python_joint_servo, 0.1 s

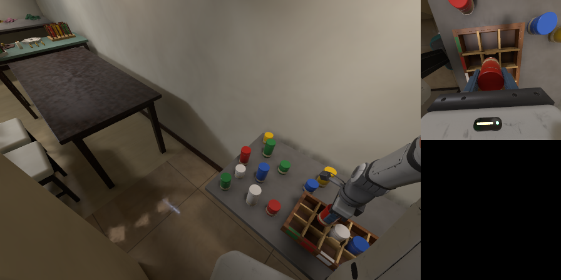R joints 14 19 134 1 27 -87, 416 -89 140, 0 1 -100, 95 -31 0, 48. Torso joints 539. Base. Camera -3 184 773, 64 30 -71, 42 -91 0
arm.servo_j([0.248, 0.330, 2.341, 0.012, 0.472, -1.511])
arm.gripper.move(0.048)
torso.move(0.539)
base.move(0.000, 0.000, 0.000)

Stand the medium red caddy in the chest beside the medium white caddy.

arm.servo_j([0.248, 0.423, 2.352, 0.015, 0.368, -1.514])
arm.gripper.move(0.040)
